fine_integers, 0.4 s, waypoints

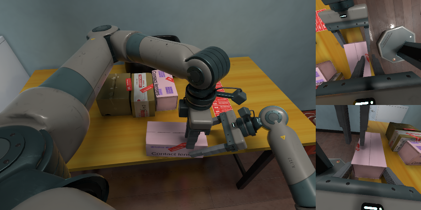R 464 169 39, -49 69 -53, 82 58 0, 94. L 411 159 118, 0 0 -100, -80 -59 0, 28. Camera 119 52 569, 55 44 -71, 62 -78 0
46400,16870,3919,-10019,-19335,-5526,9360,41125,15912,11840,-28032,14128,-8,2789

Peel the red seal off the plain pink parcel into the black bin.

46407,16881,3818,-10025,-19336,-5556,5391,41108,15905,11771,-28038,14127,-12,2789
